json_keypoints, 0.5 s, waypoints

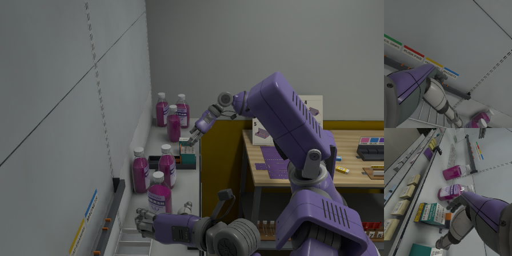R 500 -413 129, 56 -12 -82, 21 98 0, 80, tips 15 0 124, 24 94 125, 6 94 125, -10 40 65. L 413 280 337, 44 -81 -39, -88 -48 -1, 96, tips 15 12 123, 21 -106 124, 4 -106 125, -13 -107 122. Base. Camera 212 830 873, 21 -85 -48, -97 -23 -1
{"right": {"points": [433.4, -398.9, 227.5, 489.6, -461.6, 128.5, 510.5, -364.3, 128.8], "thumb": [15.0, -0.4, 124.4], "index": [23.8, 93.9, 125.5], "middle": [6.2, 94.3, 125.4], "ring": [-10.0, 40.2, 65.4]}, "left": {"points": [360.5, 376.8, 383.7, 362.4, 252.2, 336.4, 464.4, 307.3, 337.4], "thumb": [15.0, 12.0, 123.1], "index": [21.1, -105.7, 124.2], "middle": [4.0, -106.2, 125.3], "ring": [-12.5, -106.9, 121.5]}, "base": [0.0, 0.0, 0.000]}

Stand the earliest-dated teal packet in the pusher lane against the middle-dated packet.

{"right": {"points": [490.0, -387.9, 213.7, 493.9, -475.9, 118.3, 573.5, -416.6, 118.4], "thumb": [15.1, 0.5, 124.5], "index": [23.7, 94.2, 125.4], "middle": [6.1, 94.5, 125.4], "ring": [-10.0, 40.2, 65.6]}, "left": {"points": [360.7, 376.9, 383.7, 362.6, 252.3, 336.3, 464.6, 307.5, 337.4]}}
